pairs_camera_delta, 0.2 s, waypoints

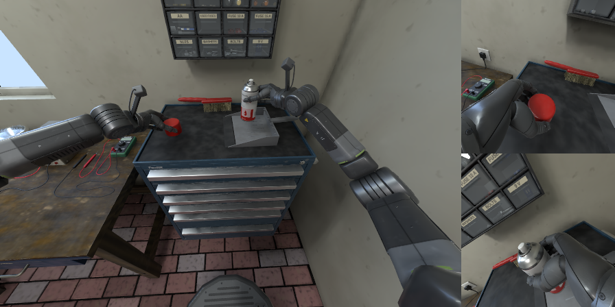R 76 -228 608, -85 1 53, 40 -63 66, 58, tips 13 12 124, 21 84 125, 4 85 125, -13 85 121, -27 80 109. L -235 -109 607, 60 23 76, 54 58 -61, 58, tips 16 -12 125, 21 -84 125, 4 -84 125, -12 -79 121, -27 -78 109. Camera 418, 0 -72 -69

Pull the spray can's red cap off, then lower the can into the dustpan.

R: position x=+28 y=-2 z=+1 rotation rx=-0.1 ry=+1.4 rz=+1.4 grip=-15 thumb thumb_x=+5 thumb_y=+55 thumb_z=-21 index index_x=-1 index_y=-32 index_z=-7 middle middle_x=+0 middle_y=-18 middle_z=-3 ring ring_x=+1 ring_y=-10 ring_z=-1 little little_x=+0 little_y=+0 little_z=+0 | L: position x=+0 y=+0 z=+0 grip=-15 thumb thumb_x=+5 thumb_y=-54 thumb_z=-20 index index_x=-1 index_y=+35 index_z=-8 middle middle_x=+1 middle_y=+20 middle_z=-4 ring ring_x=+1 ring_y=+7 ring_z=-1 little little_x=+0 little_y=+0 little_z=+0
